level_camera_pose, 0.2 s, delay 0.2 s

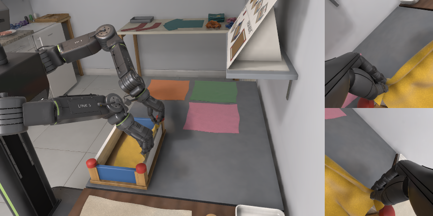R -102 589 698, 0 100 0, 98 0 -21, 0, tips 13 33 105, 18 44 106, 4 42 105, -11 38 102, -23 40 92. L -64 603 876, 0 100 0, -98 1 20, 0, tips 14 -31 104, 19 -42 106, 2 -37 105, -11 -38 103, -24 -40 92. Base. Camera 713, -4 52 85, 100 7 0
R474647424500600500598500479000t500500500i500500500m500500500r500500500l500500500 L484651469500600500402501520000t500500500i500500500m500500500r500500500l500500500 B500500500

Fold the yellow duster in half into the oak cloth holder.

R472649425508600498598492481000t504531483i499481491m500494497l501500500 L481653470508600499402508519000t503471486i496519491m502507496r500499500
